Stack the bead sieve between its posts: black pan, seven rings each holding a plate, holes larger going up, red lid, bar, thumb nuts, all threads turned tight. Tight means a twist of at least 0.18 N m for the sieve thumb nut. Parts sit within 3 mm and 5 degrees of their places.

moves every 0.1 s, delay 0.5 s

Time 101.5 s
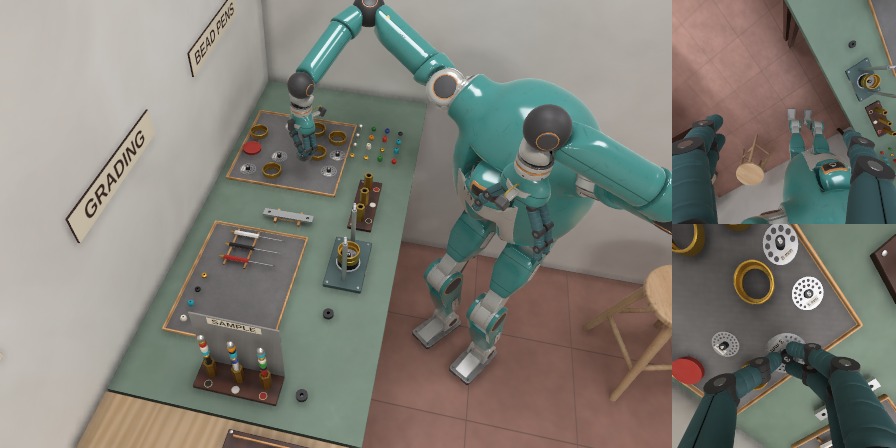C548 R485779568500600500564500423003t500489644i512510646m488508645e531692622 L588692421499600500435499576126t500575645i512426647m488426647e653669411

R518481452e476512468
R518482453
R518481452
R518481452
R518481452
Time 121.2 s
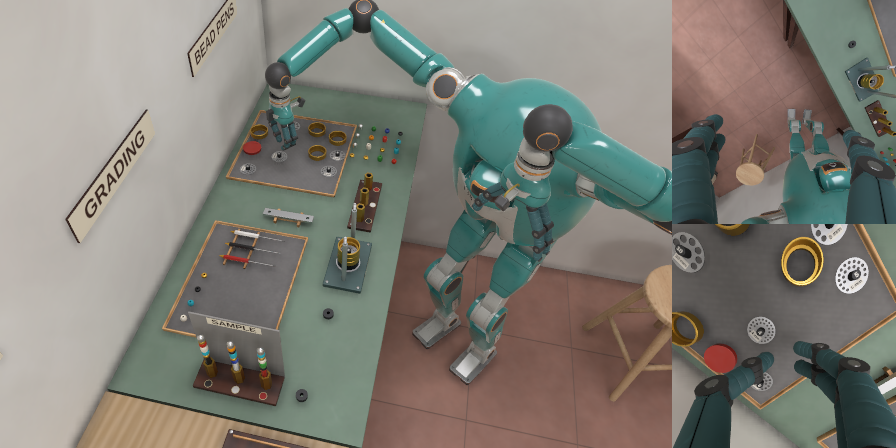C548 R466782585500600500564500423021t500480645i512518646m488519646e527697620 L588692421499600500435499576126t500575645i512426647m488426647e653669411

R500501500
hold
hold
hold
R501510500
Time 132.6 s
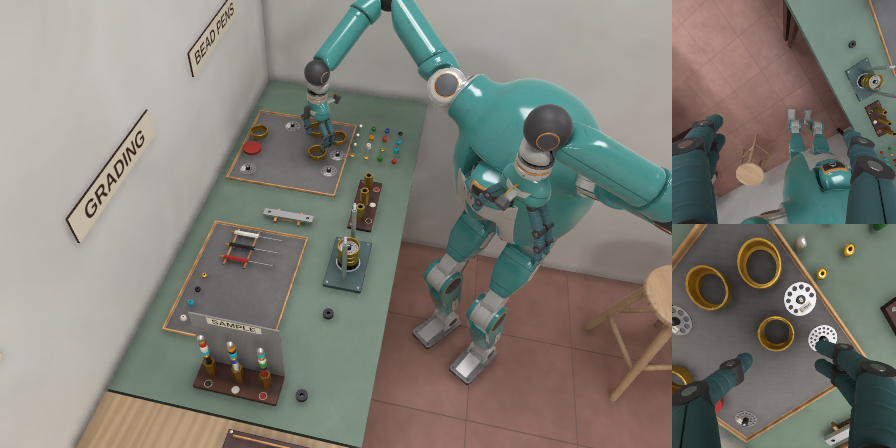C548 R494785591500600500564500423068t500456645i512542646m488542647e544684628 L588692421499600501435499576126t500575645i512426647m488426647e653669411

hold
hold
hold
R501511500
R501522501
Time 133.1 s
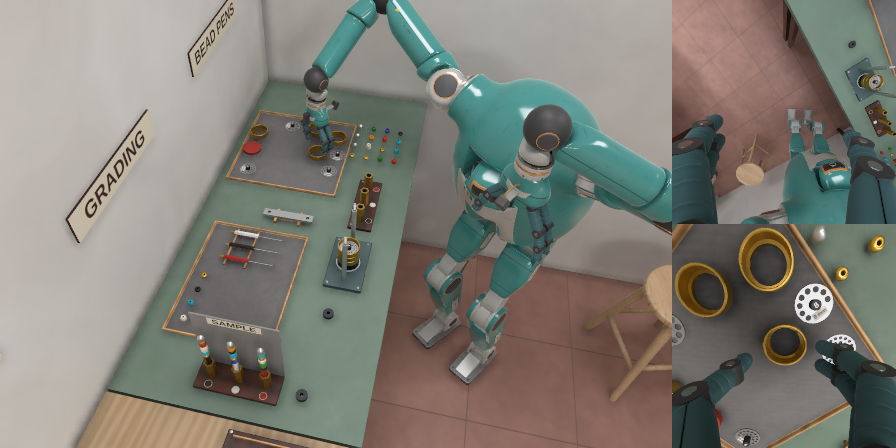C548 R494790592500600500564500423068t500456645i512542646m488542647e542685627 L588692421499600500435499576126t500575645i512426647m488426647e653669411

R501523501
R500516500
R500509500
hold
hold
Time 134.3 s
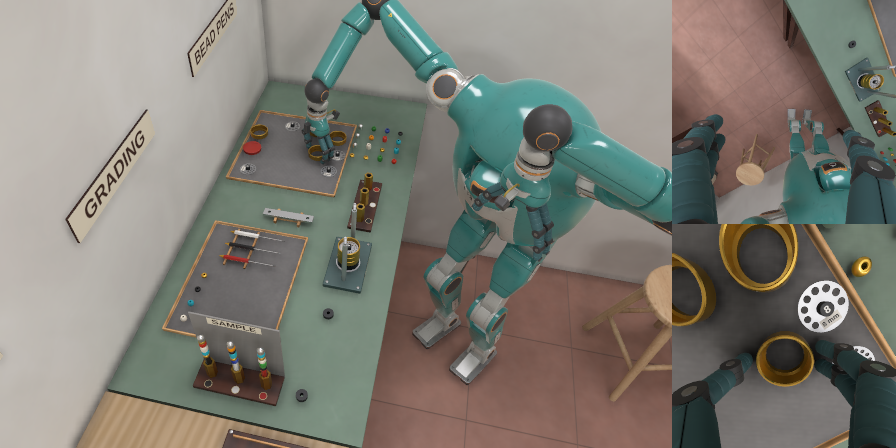C548 R495799592500600500564500423068t500457645i512542646m488542647e537689626 L588692421499600500435499576126t500575645i512426647m488426647e653669411

Rt500521495i500484497m500484497
Rt500531490i500476494m500476494
R500492499t500526492i500479495m500480495
R501477498t500523494i500481496m500481496
R503466490t500519495i500484497m500484497
R506462477t500516497i500486498m500486498
R508465464t500515497i500488498m500488498
R509473456t500514497
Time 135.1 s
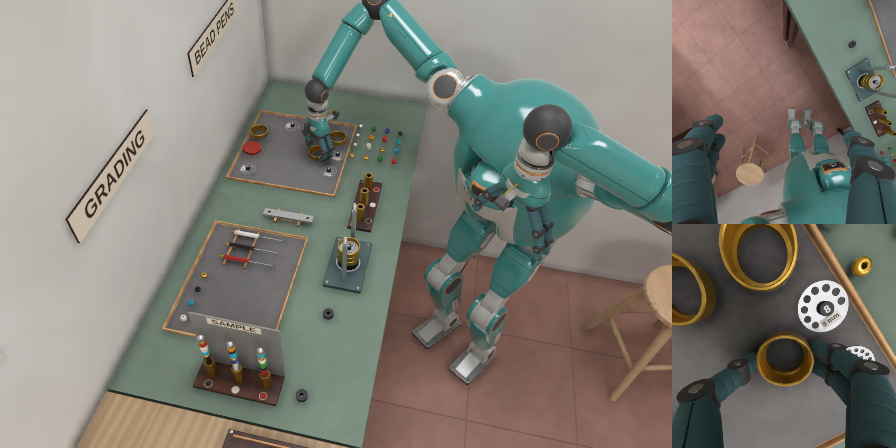C548 R495799592500600500564500423051t500466645i512534646m488534646e537689626 L588692421499600500435499576126t500575645i512426647m488426647e653669411

R509478452t500513497i500489498m500489498
R510479451m500490498
R510479451t500512498
R510479451i500490498
R510479450
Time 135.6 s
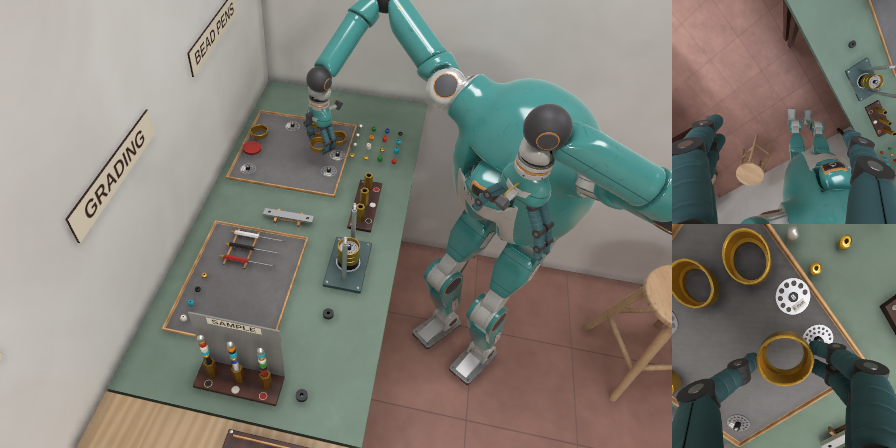C548 R497783583499600500564500423052t500465645i512534647m488534647e543684627 L588692421499600500435499576126t500575645i512426647m488426647e653669411

R510480451
R510480451
R510479451e468517463
R510479451500501500500
R510479450
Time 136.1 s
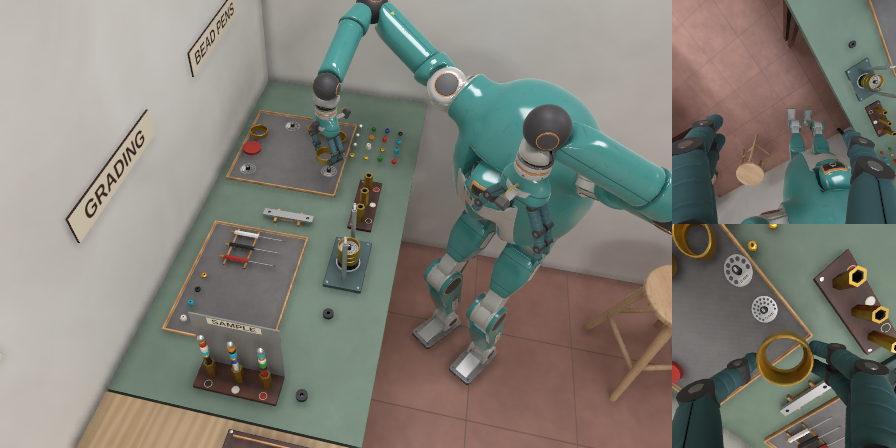C548 R503770553500600500564500424052t500465645i512534646m488534647e528694620 L588692421499600500435499576126t500575645i512426647m488426647e653669411

R510481450
R510481450499500499500
R511483450
R511486449
R511490448
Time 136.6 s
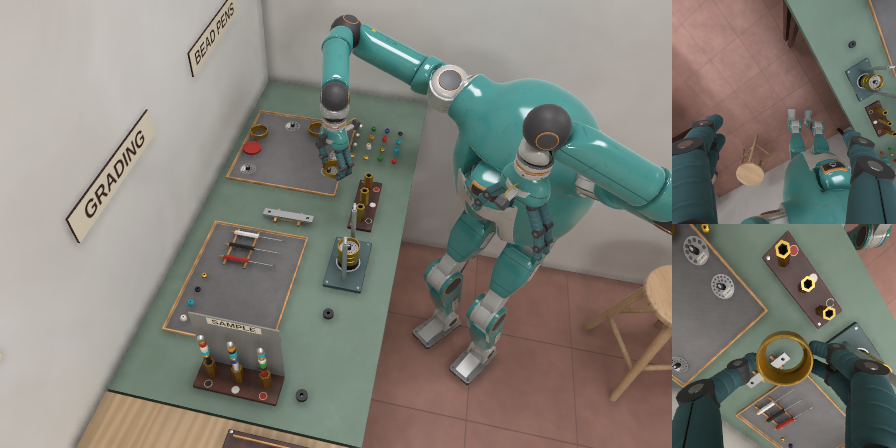C548 R507759529499600500564501423052t500465645i512534646m488534647e514702604 L588691421499600500435499576126t500575645i512426647m488426647e653669411

R511495447e499500446
R509509455e501504457
R506529470e501513473
R502541485
R500541495
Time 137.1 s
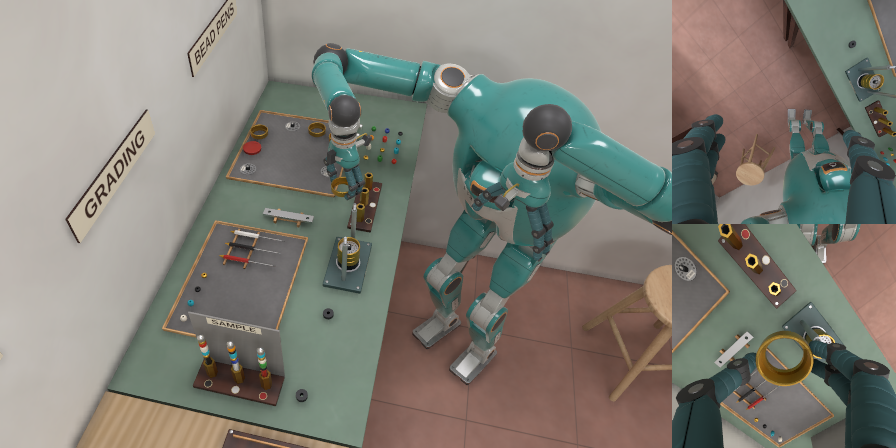C548 R514749499500600500564500423052t500465645i512534646m488534647e503707568 L588692421499600500435499576126t500575645i512426647m488426647e653669411

R500535500
R500524500
R500514500
R500507500
hold
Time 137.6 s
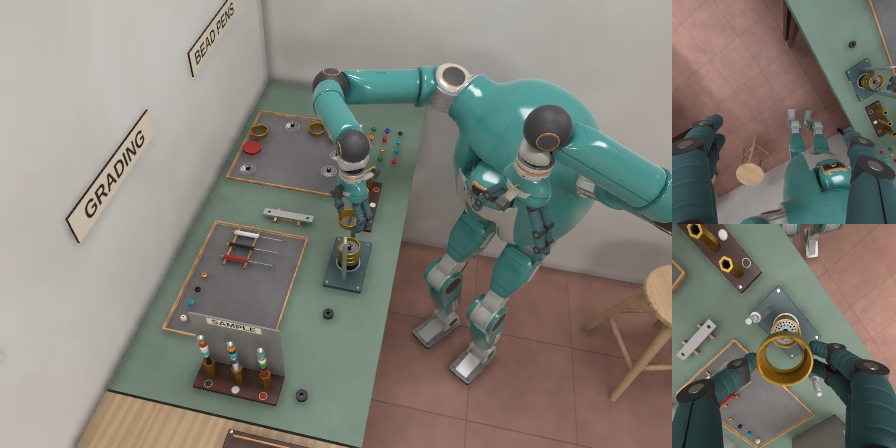C548 R517761481500600500564501423052t500465645i512534646m488534647e504714555 L588691421499600500435499576126t500575645i512426647m488426647e653669411

hold
hold
hold
R501508500
R501516500
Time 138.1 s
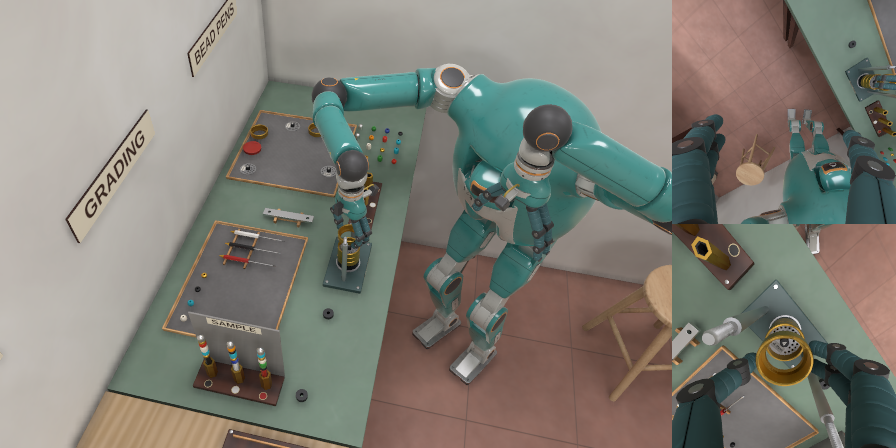C548 R517771481500600500564500423052t500465645i512534646m488534647e503717555 L588692421499600500435499576126t500575645i512426647m488426647e653669411

R501517500
R500513500
R500511500
R500508499
hold
R500501500
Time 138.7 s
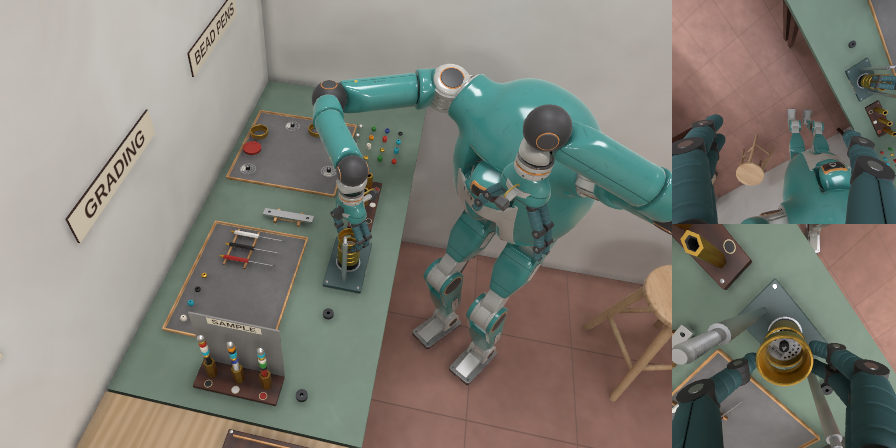C548 R517776481500600500564500423052t500465645i512534646m488534647e503720555 L588692421499600500435499576126t500575645i512426647m488426647e653669411

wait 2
Rt500507499i500495499m500495499
Rt500499500i500499500m500499500
Rt500498500i500501500m500501500
Rt500497500i500503500m500503500
Rt500497500i500504500m500504500
Rt500497500i500504500m500504500
Rm500503500
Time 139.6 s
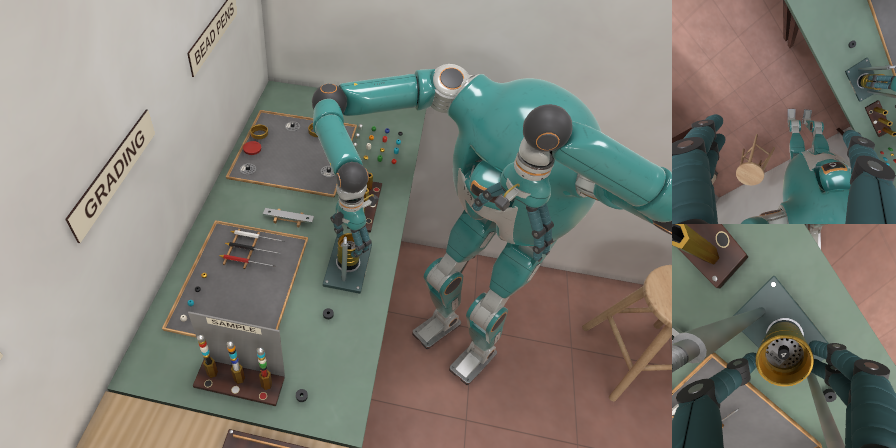C548 R517780481500600500564500423054t500463645i512535646m488535647e503722555 L588692421499600500435499576126t500575645i512426647m488426647e653669411

Rm500502500
R500496500
R500490500
R501485500
R501485500
R500487500
R500491500
R500495500
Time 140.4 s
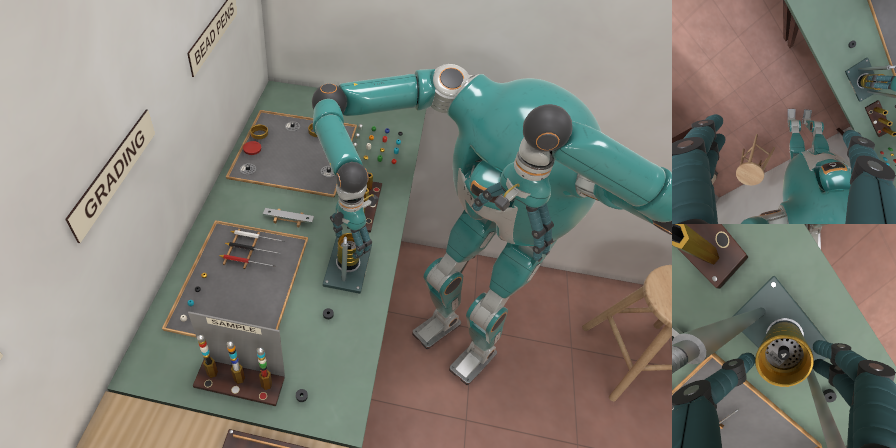C548 R517779481500600500564500423063t500459645i512539646m488539646e503722555 L588692421499600500435499576126t500575645i512426647m488426647e653669411

R499498500
hold
hold
hold
R500485500t500508500i500492500m500492500e500489500
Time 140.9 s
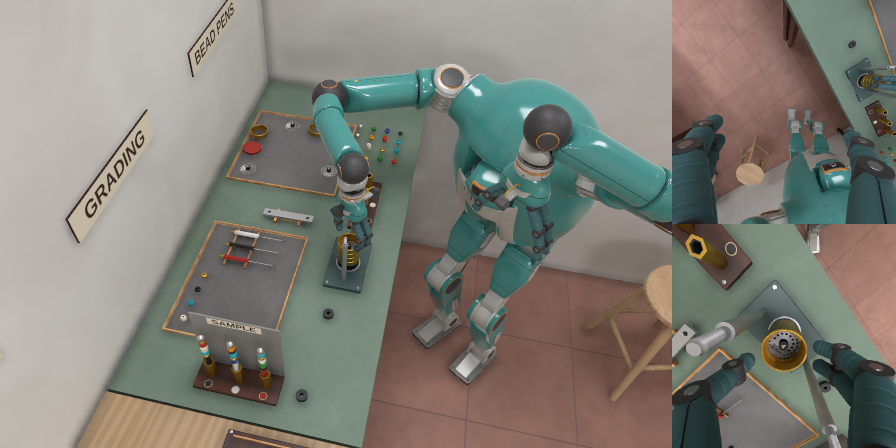C548 R518772481500600500564500423063t500459645i512539646m488540646e503719555 L588692421499600500435499576126t500575645i512426647m488426647e653669411

R500470501t500512500i500488500m500488500
R500458506t500512500i500488500m500488500
R499456514t500512500i500488500m500488500
R496465529t500505500i500496500m500496500
R494480543t500509498i500493499m500493499
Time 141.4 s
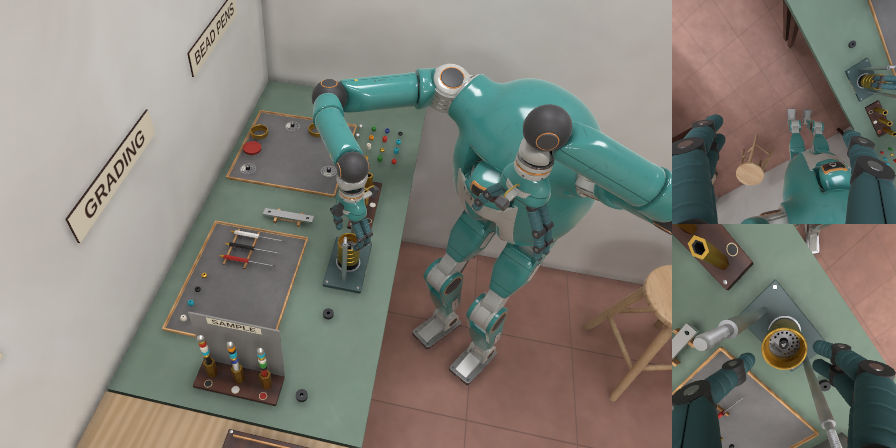C548 R518771481500600500564500423063t500459645i512539646m488539647e503718555 L588692421499600500435499576126t500575645i512426647m488426647e653669411

R493493551t500503500i500497500m500497500
R492501552t500504500i500496500m500495500e506491554
R492508551t500505499i500496499m500496499
R493513551t500518493i500486495m500486495
R493517550t500503499i500497499m500497499
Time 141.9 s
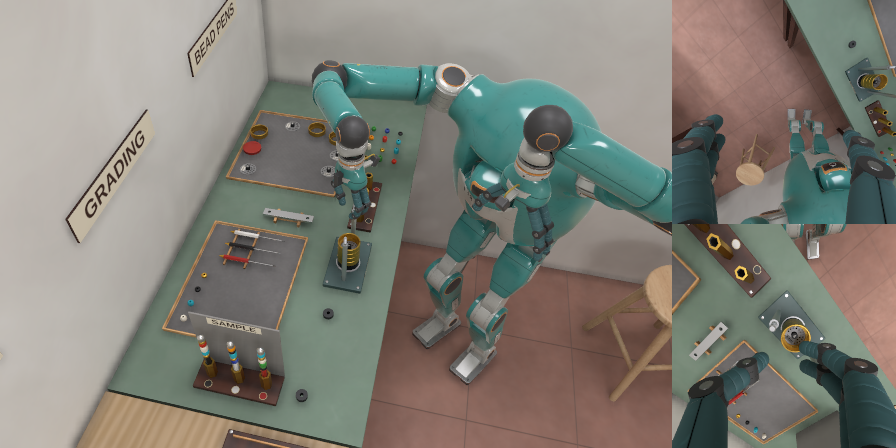C548 R516751490500600500564500423032t500475645i512525646m488525647e503708561 L588692421499600501435499576126t500575645i512426647m488426647e653669411

R492519549t500509497i500492498m500492498
R492521548501500501500t500490504i500506503m500506503
R493524547
R493525546
R493525546
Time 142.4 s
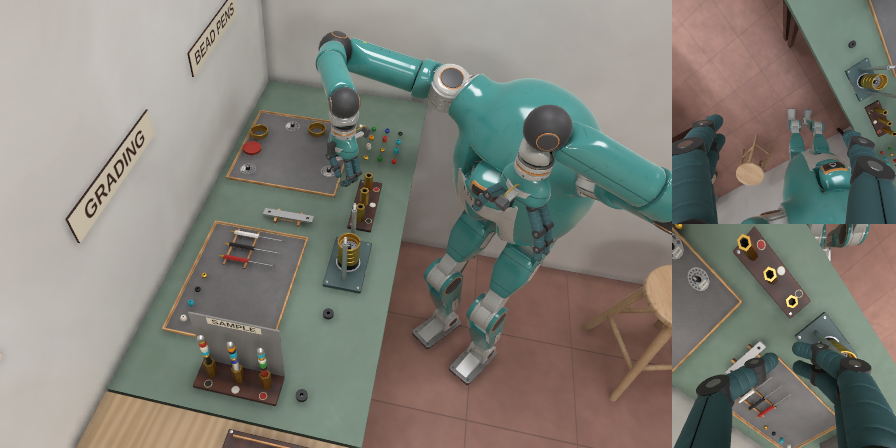C548 R512755519500600500564500423008t500489642i512514644m488514644e507704590 L588692421499600501435499576126t500575645i512426647m488426647e653669411

R493525546
R493525546
R493525546
R493526543500499500500e521488511
R494528534
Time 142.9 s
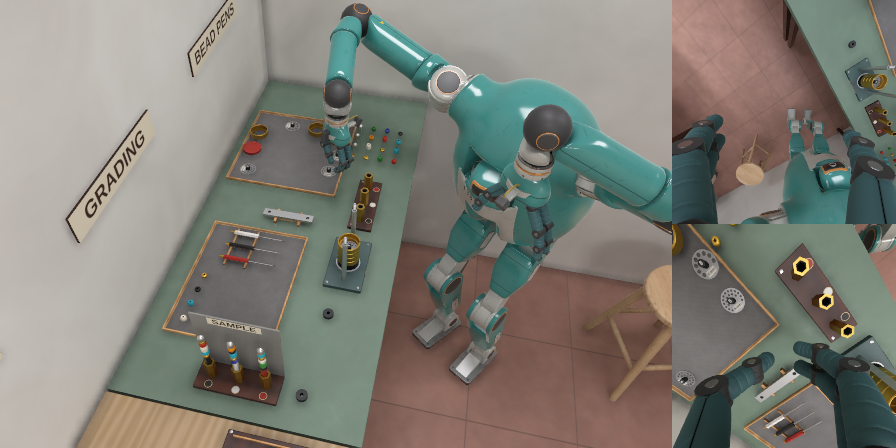C548 R508767545500600500564500423021t500480645i512518646m488518646e523697615 L588692421499600501435499576126t500575645i512426647m488426647e653669411

R496529523
R498524512
R499517504
R500510500
R500504499
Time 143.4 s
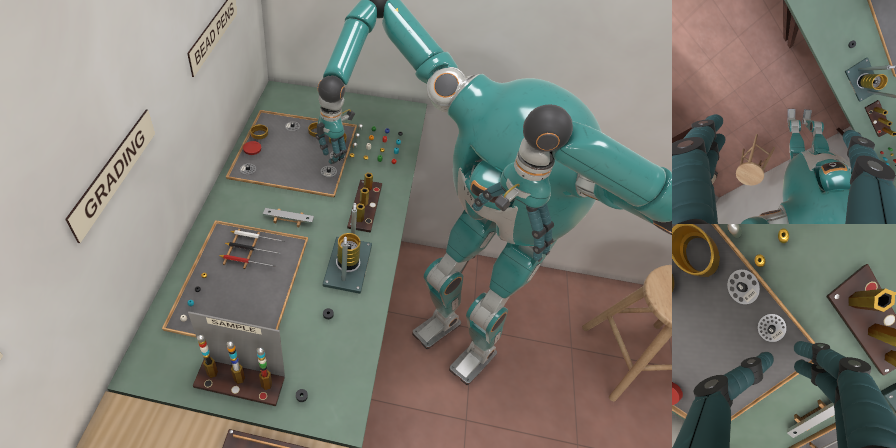C548 R505781569500600500564500423022t500480645i512519646m488519647e538687625 L588692421499600501435499576126t500575645i512426647m488426647e653669411

hold
hold
hold
R501510500
R502519500
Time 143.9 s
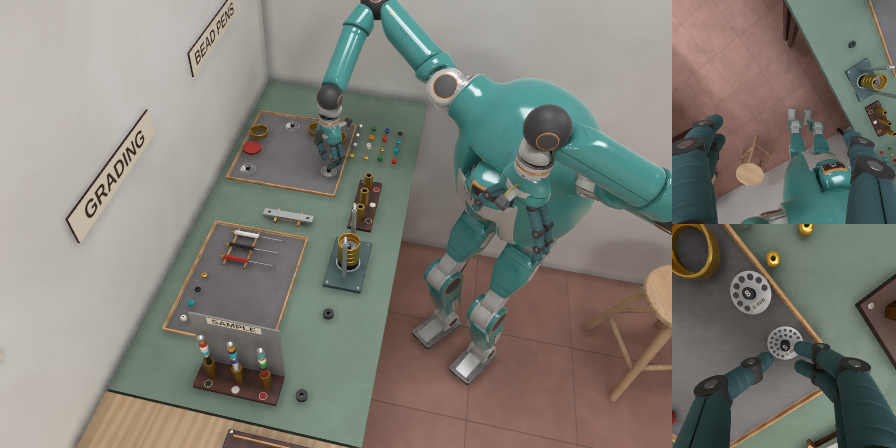C548 R504791573500600500564500423022t500480645i512519646m488519647e537688625 L588692421499600500435499576126t500575645i512426647m488426647e653669411

R501519500
R500514500
R500508500
hold
hold
hold
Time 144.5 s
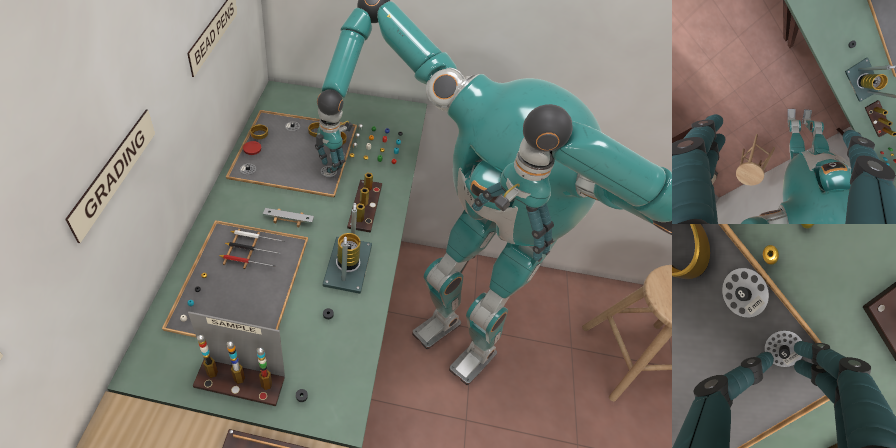C548 R504797573500600500564500424022t500480645i512519646m488519647e534691624 L588692421499600500435499576126t500575645i512426647m488426647e653669411

Rt500505500i500496500m500496500
hold
Rm500496500
Rt500505500i500496500m500496500
Ri500496500m500496500
Rt500504500m500496500
Rt500501500i500501500m500500499
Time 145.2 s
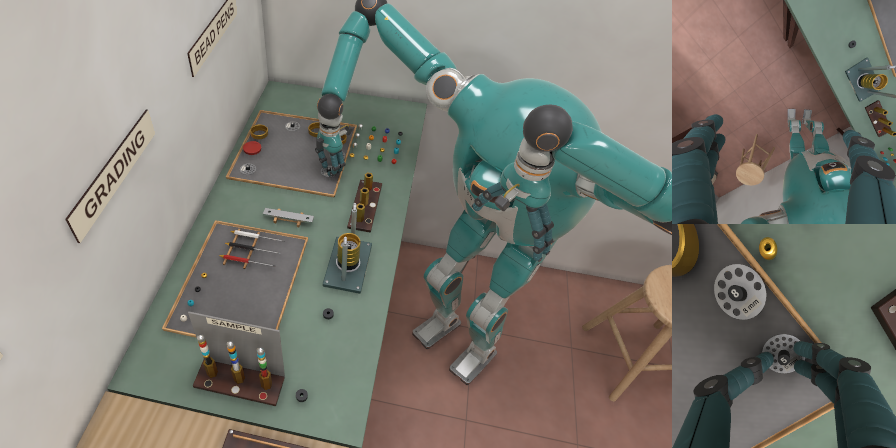C548 R504799573500600500564500424018t500482645i512517646m488517646e533692623 L588692421499600501435499576126t500575645i512426647m488426647e653669411

Rt500503498i500499499m500499499
Rt500506497i500497498m500497498
R500501499t500506497i500496498m500496499
R500492499t500505498i500497499
R500478498
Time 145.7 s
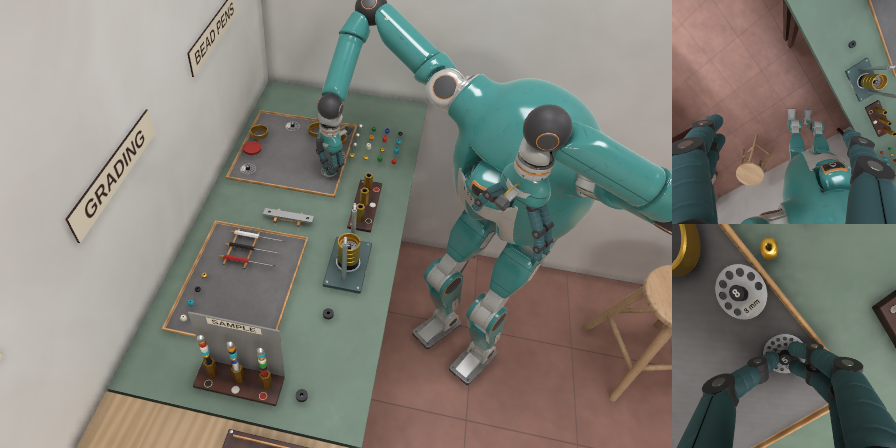C548 R504799574500600500564500424008t500487645i512512646m488512646e533692623 L588692421499600500435499576126t500575645i512426647m488426647e653669411

R501467490
R502461477
R502464465
R502471457
R502476452
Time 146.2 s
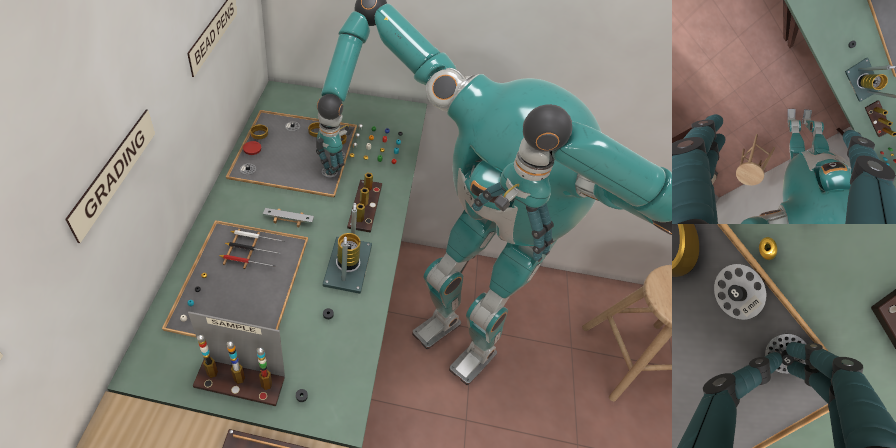C548 R504797573500600500564500423004t500490644i512511645m488511645e534690624 L588692421499600500435499576126t500575645i512426647m488426647e653669411

R502477451
R503477451
R503477452500501500500t500504499
R502477451e470518462
R502478451i500497500e473514458
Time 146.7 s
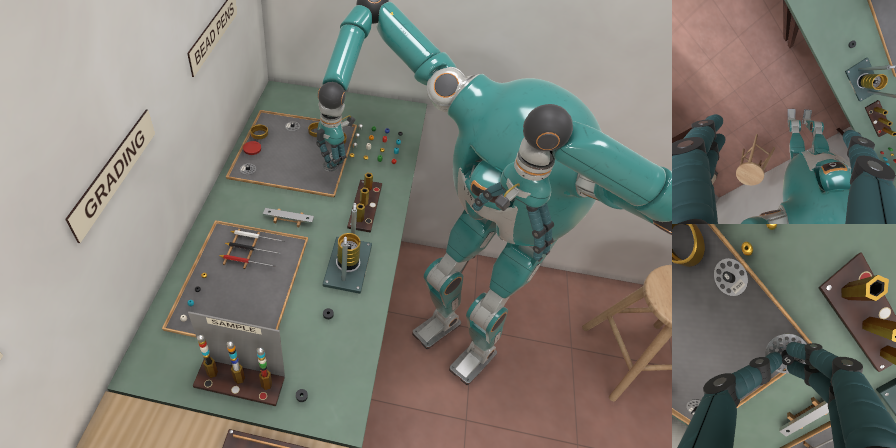C548 R505780559499600500564500424004t500490644i512511645m488511645e532691622 L588692421499600500435499576126t500575645i512426647m488426647e653669411

R502478451t500505498m500496499e476510456
R503477451499500499500i500496499e480508453
R503478452
R504479452
R507480451
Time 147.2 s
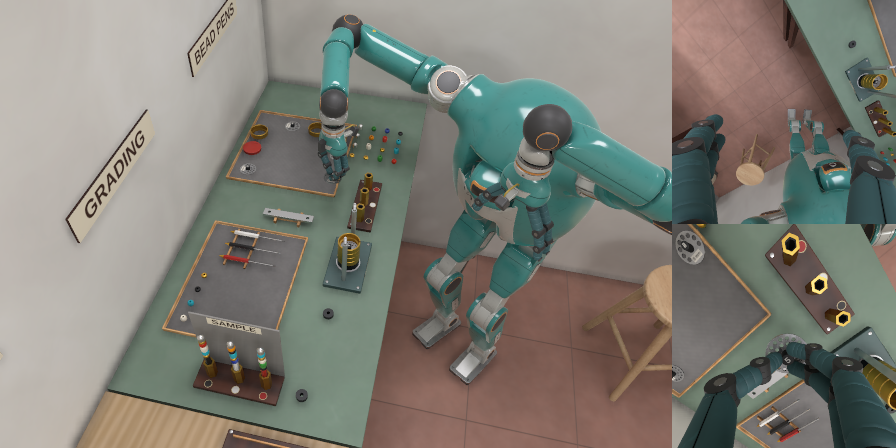C548 R506767532500600500564501423004t500490644i512511645m488511646e515703607 L588692421499600500435499576126t500575645i512426647m488426647e653669411

R510481451
R515491454
R520507460
R519522471
R511532485
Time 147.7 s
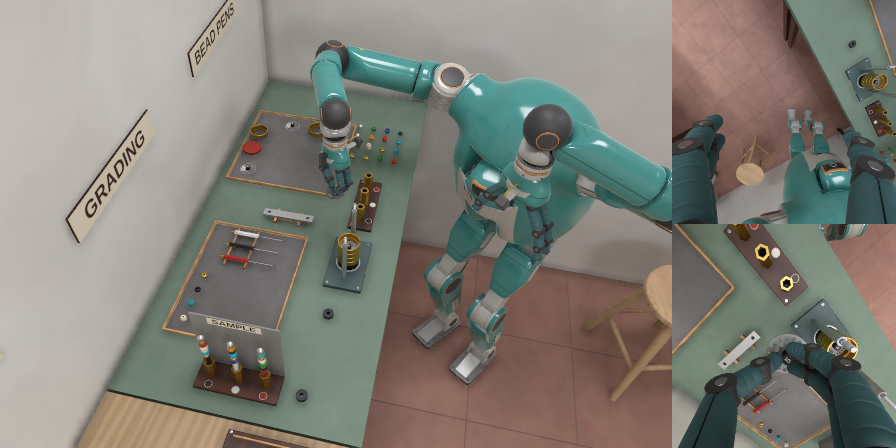C548 R508755506500600500564500423003t500490644i512510646m488511646e505707580 L588692421499600500435499576126t500575645i512426647m488426647e653669411

R504532495e499513497
R501524499e499508501
R500514500
R500505500
R500502501
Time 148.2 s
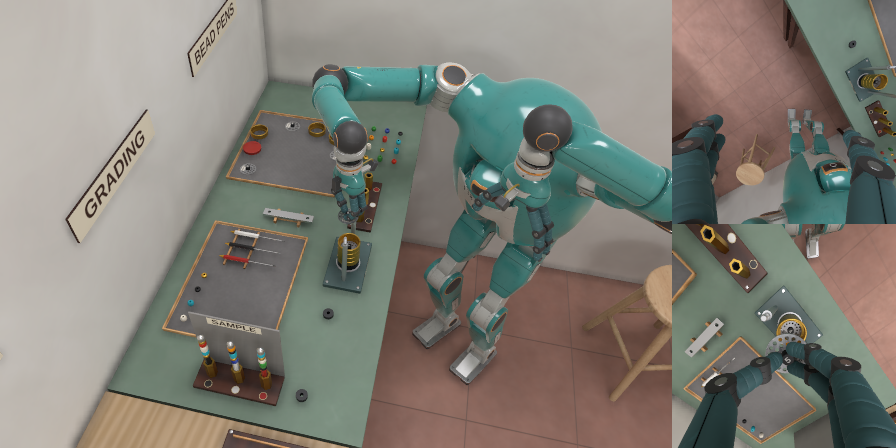C548 R516754483500600500564501423003t500490644i512510646m488510646e504710556 L588692421499600500435499576126t500575645i512426647m488426647e653669411

hold
R500501500
hold
hold
hold
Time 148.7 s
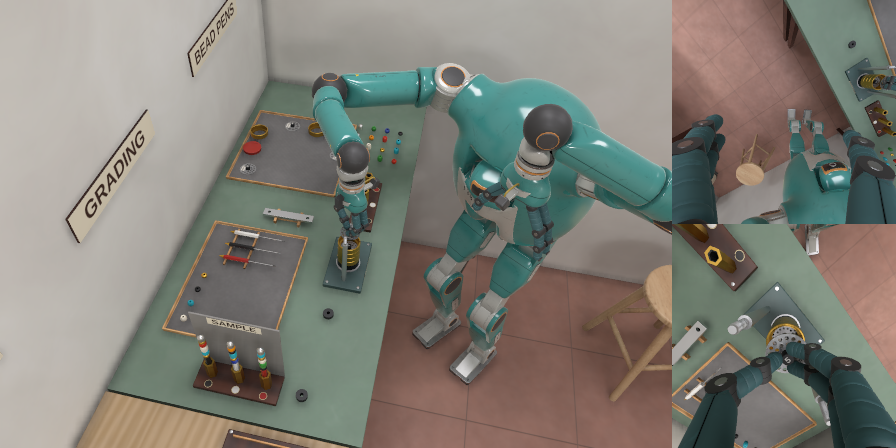C548 R517765482500600500564500423003t500490644i512510646m488510646e503714555 L588691421499600500435499576126t500575645i512426647m488426647e653669411

R500509500
R499518500
R499520500
R500517500
R500515500
R500513500
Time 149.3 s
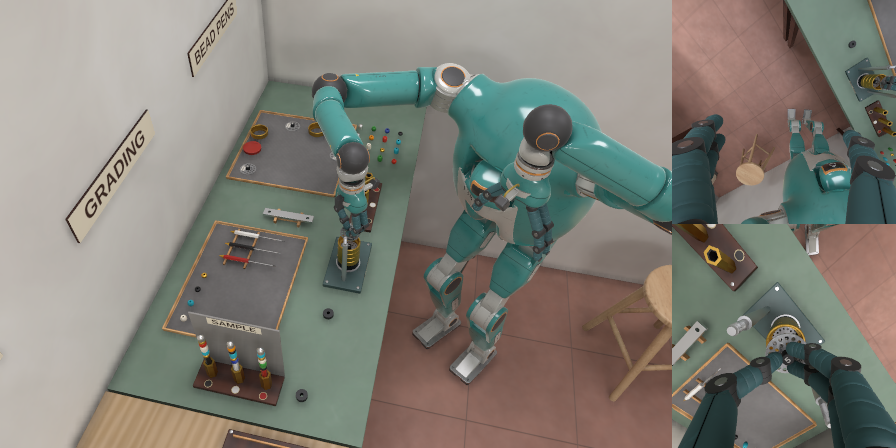C548 R517766482500600500564500423003t500490644i512510646m488510646e503714556 L588692421499600500435499576126t500575645i512426647m488426647e653669411

R500510501
R500507500
R499504500
hold
hold
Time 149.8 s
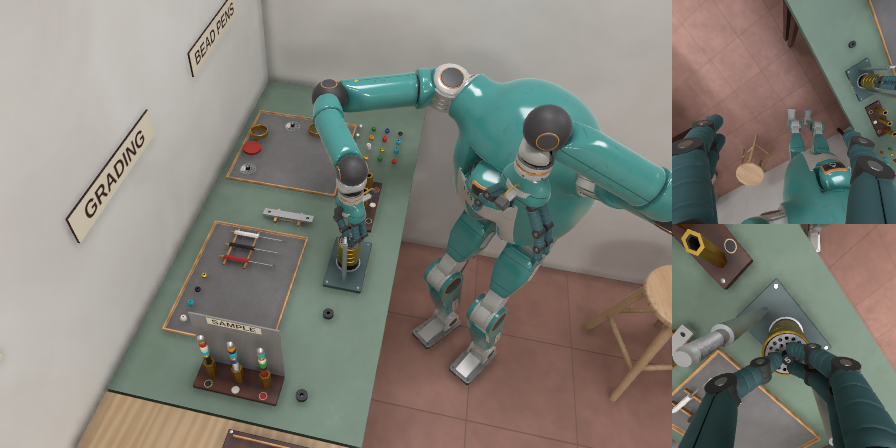C548 R517776482500600500564500423003t500490644i512510646m488510646e503719556 L588692421499600500435499576126t500575645i512426647m488426647e653669411

hold
Rt500504499i500497499
Rt500500499i500501500m500500499
Rt500495501i500504501m500504501
Rt500494501i500505501m500505501
Rt500494502i500505501m500505501
Rt500493502i500506501m500505501
R500496500t500492503i500506502m500505502
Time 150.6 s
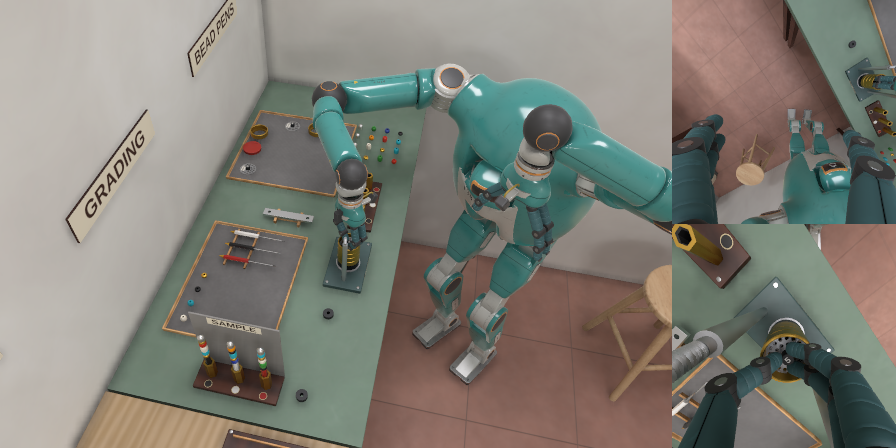C548 R517778482500600500564500423003t500490644i512510646m488511646e503721556 L588692421499600500435499576126t500575645i512426647m488426647e653669411

R500488500t500491503i500507502m500506502
R500482500t500492502
R500481500t500496501i500501501m500500499
R501484500t500502499i500498499m500498499
R500488500t500504499i500497499
R500493500
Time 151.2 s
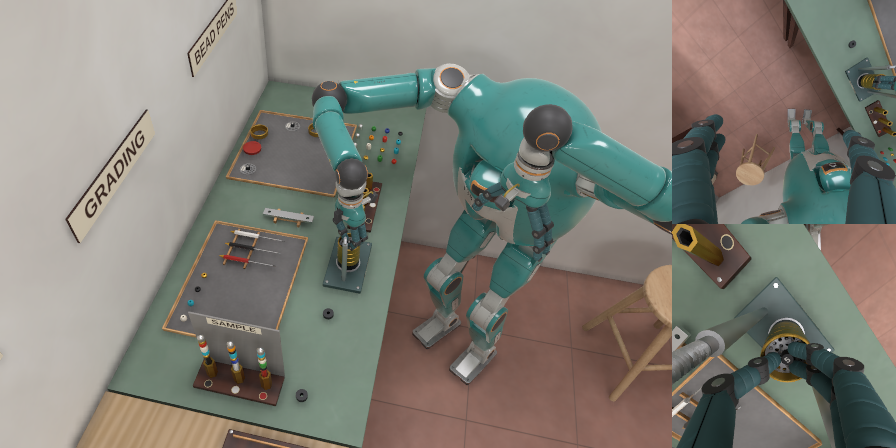C548 R517777482500600500564500423010t500486645i512513646m488514646e503720556 L588692421499600500435499576126t500575645i512426647m488426647e653669411

hold
hold
hold
R500485500t500492500i500509500m500508500
R500469502t500483500i500517500m500517500
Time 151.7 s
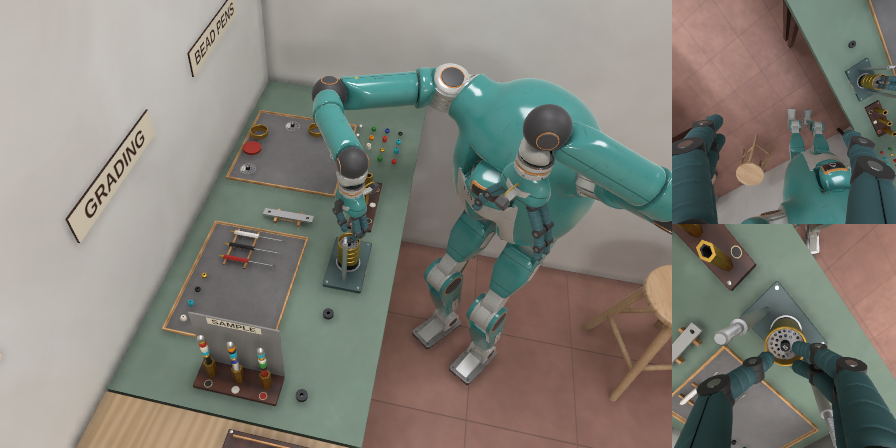C548 R517768482500600500564500423016t500482646i512516647m488516646e503716556 L588692421499600500435499576126t500575645i512426647m488426647e653669411

R499460513500501500500t500476500i500524500m500524500e500477510
R499462527t500481500i500520500m500520500
R498474541500504500500
R497489550500507500500
R496500555501507500500
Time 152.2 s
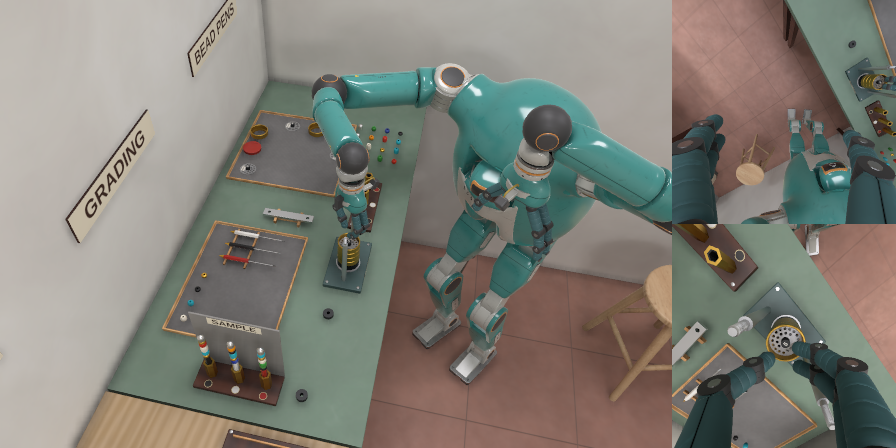C548 R517764482500600500564500423023t500479646i512519646m488519646e503715556 L588692421499600500435499576126t500575645i512426647m488426647e653669411

R497504555501507500500
R497508554501508500500
R497510554500508500500
R497513554500507500500
R497514553501507500500
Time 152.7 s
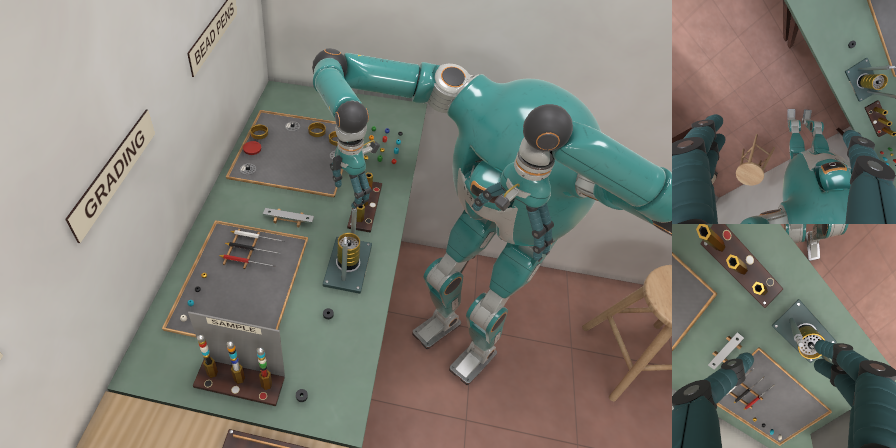C548 R516751505499600500557500418067t500457646i512542647m488542647e504706578 L588692421499600501435499576126t500575645i512426647m488426647e653669411

R497516553501507500500
R497517552500507500500
R497516552500507500500
R497516553501507500500e546476529
R496516553501507500500
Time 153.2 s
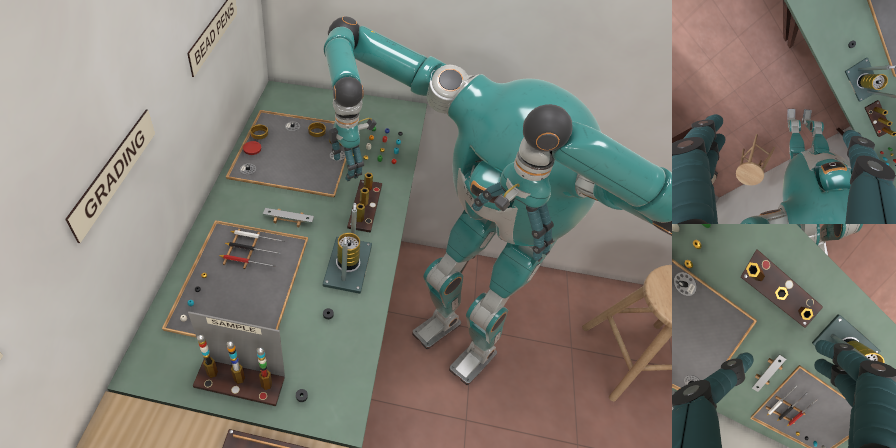C548 R514756531499600500546500411068t500457646i512542647m488542647e514701604 L588692421499600501435499576126t500575645i512426647m488426647e653669411

R496516552500507500500
R497517553500508499500
R497517552500508500500
R497517552501507500500
R496516553501507500500e524494505
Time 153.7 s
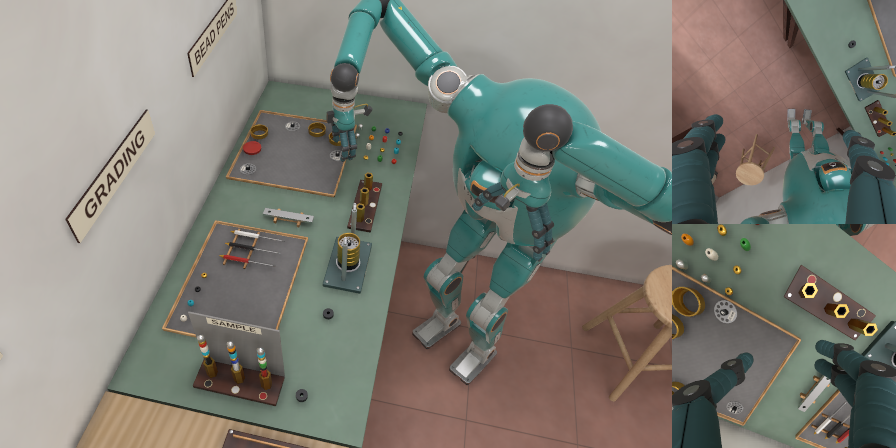C548 R512766563499600500533500406068t500457646i512542647m488542647e543685628 L588691421499600501435499576126t500575645i512426647m488426647e653669411

R496516552500507500500
R497518550500507500500
R498523541501507500500
R498526529501506500500
R499523515
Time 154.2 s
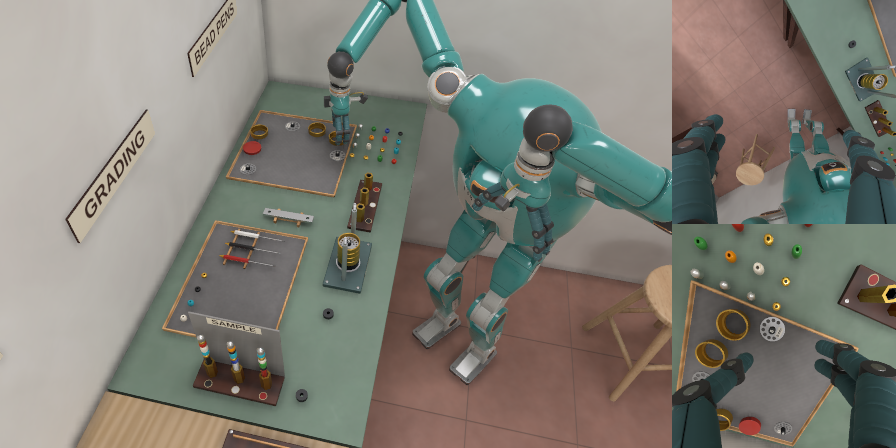C548 R511774589500600500520500402068t500457646i512542647m488542647e558678632 L588692421499600501435499576126t500575645i512426647m488426647e653669411

R499517505
R500510501
R500504500
R500501499
hold
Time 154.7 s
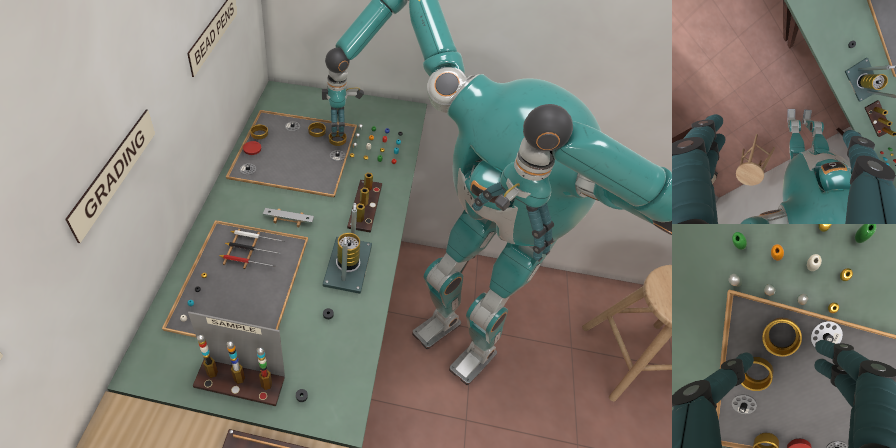C548 R510786611500600500508500400068t500457646i512542647m488542647e562678633 L588692421499600500435499576126t500575645i512426647m488426647e653669411

hold
R500500500
hold
hold
R503511500
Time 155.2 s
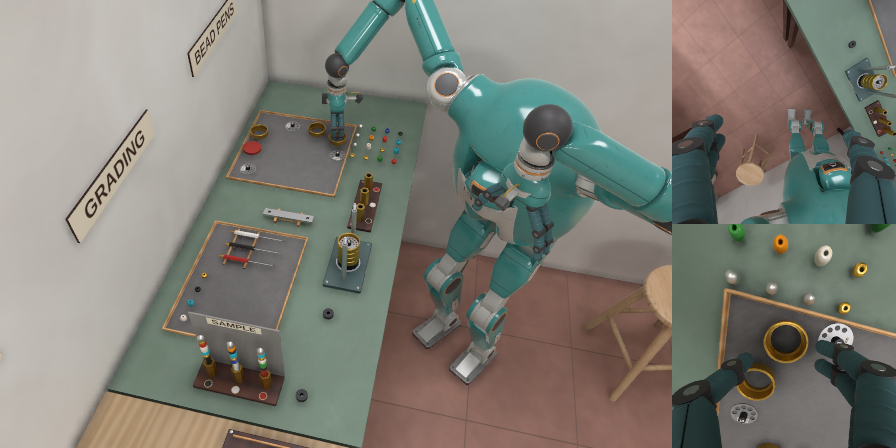C548 R510790611500600500508500400068t500457646i512542647m488542647e559679633 L588692421499600500435499576126t500575645i512426647m488426647e653669411

R505522499
R504522499
R501516500
R501509500
hold
R500500500
hold
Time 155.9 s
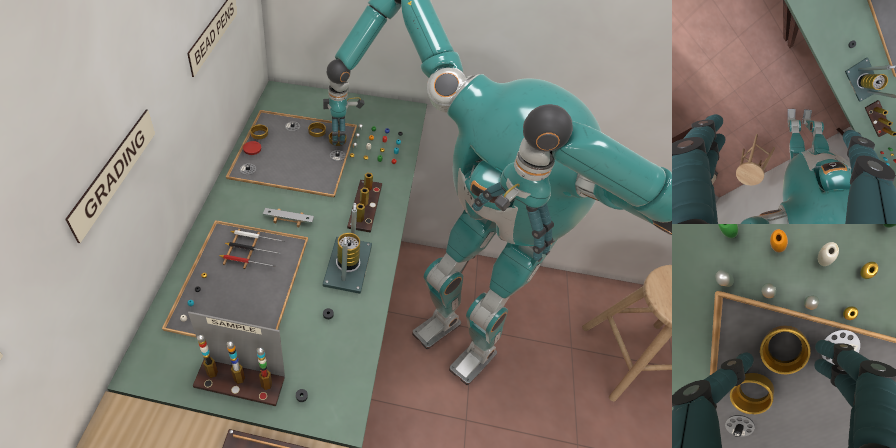C548 R511796611500600500509500400068t500457646i512542647m488542647e556680632 L588692421499600500435499576126t500575645i512426647m488426647e653669411

Rt500504500i500496500m500496500
Ri500495500m500495500
Rt500505499i500495500m500495500
Rt500505499i500495500m500495500
Rt500505500i500495500m500495500
Rt500508499i500494499m500494499
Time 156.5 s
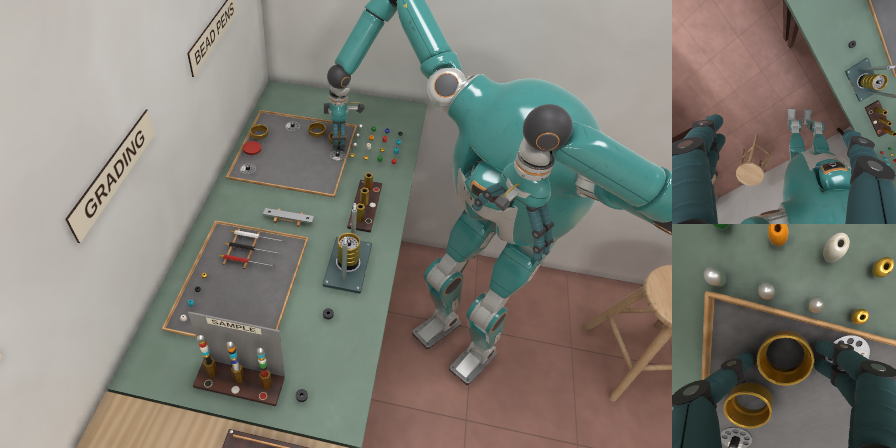C548 R511799611500600500508500400068t500457646i512542647m488542647e553682632 L588692421499600500435499576126t500575645i512426647m488426647e653669411

Rt500521495i500484497m500485497
Rt500532489i500476494m500476494
R500497500t500527491i500478495m500479495
R500485499t500524493i500479496m500480496e514497504
R501472495500498500500t500520495i500483497m500483497e522493505
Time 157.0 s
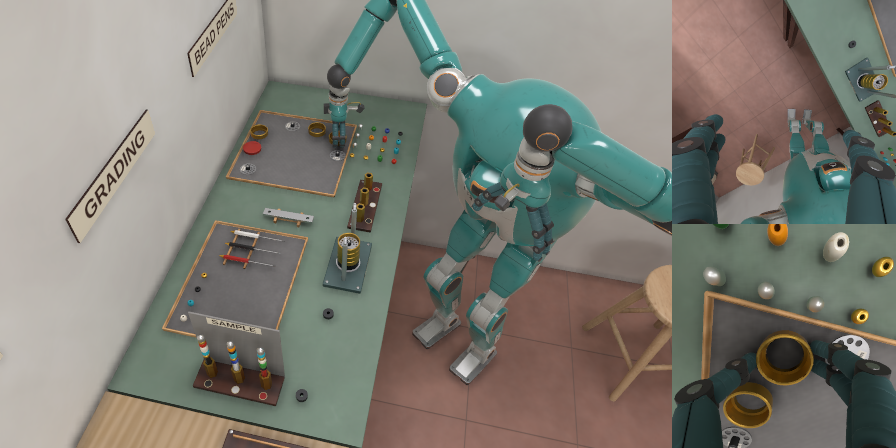C548 R511799611500600500509500400054t500464645i512536647m488535647e553682632 L588692421499600500435499576126t500575645i512426647m488426647e653669411

R501465482500496501500t500518496i500484497m500485497
R500464468500494500500t500516497i500485498
R499472457500493500500t500515497i500486498m500486498
R499480451500493500500t500515497i500487498m500487498
R499484448500493500500t500515497i500488498m500489498
R499484448500493500500t500514497i500489498
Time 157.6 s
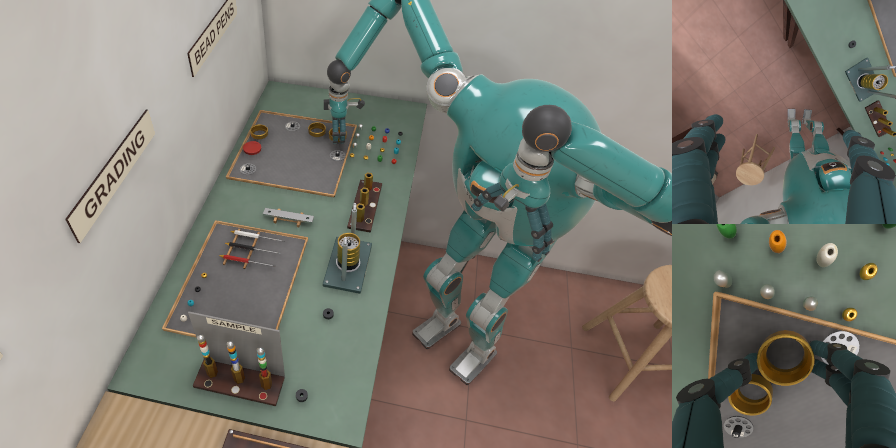C548 R511793610500600500510500400051t500466645i512535646m488535646e558680633 L588692421499600500435499576126t500575645i512426647m488426647e653669411

R499484448499494500500t500513497e470515495
R499484449499494499500m500490498e466518492
R499483448499493500500e463519487
R500484449500493500500i500490498
R499483448500493500500
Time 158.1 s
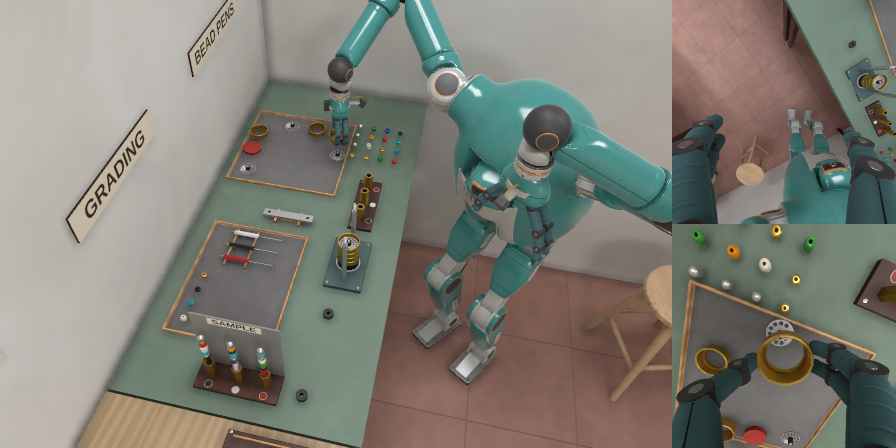C548 R511778587499600501522501402052t500465645i512535647m488534646e556680632 L588692421499600500435499576126t500575645i512426647m488426647e653669411

R499484449499493500500
R499484449499494500500
R499483448500494499500
R499483448500493499500
R500484449499493500500
